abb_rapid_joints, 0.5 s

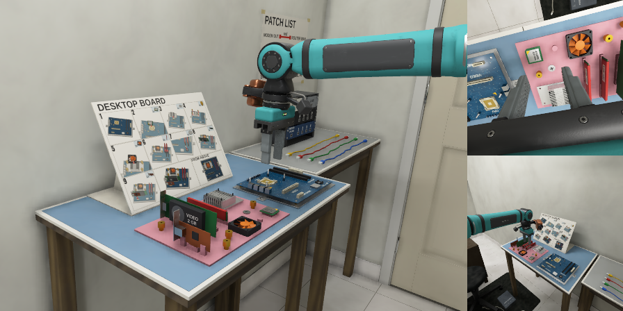R joints -4 10 87 0 83 5, 761 52 970, 0 1 -100, 2 100 1, 46. Base. Camera 332 849 1225, 54 -79 -28, -82 -57 6
MoveAbsJ [-4.1,10.2,86.5,0.5,83.2,5.4], vmax, fine, tool0;
g_MoveTo 45.6;
Set_base [0.0,0.0,0.0];

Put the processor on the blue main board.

MoveAbsJ [-1.7,12.0,94.8,0.1,72.9,3.0], vmax, fine, tool0;
Set_base [0.1,-0.1,0.0];
